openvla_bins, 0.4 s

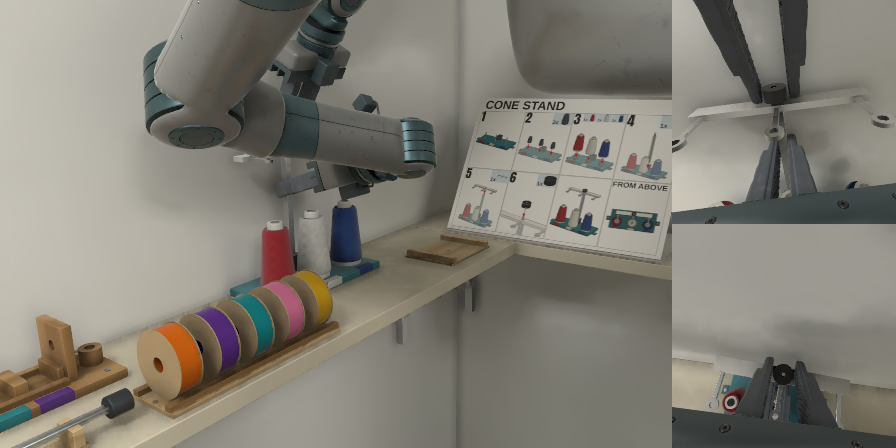R -88 -140 1078, -35 78 53, 64 -22 74, 31. L -82 -60 1095, -72 18 67, 64 -21 74, 11. Base. Camera 365, -4 -97 -25

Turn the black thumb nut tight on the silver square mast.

145 128 123 128 128 128 61 128 128 128 128 128 128 1 128 128 128
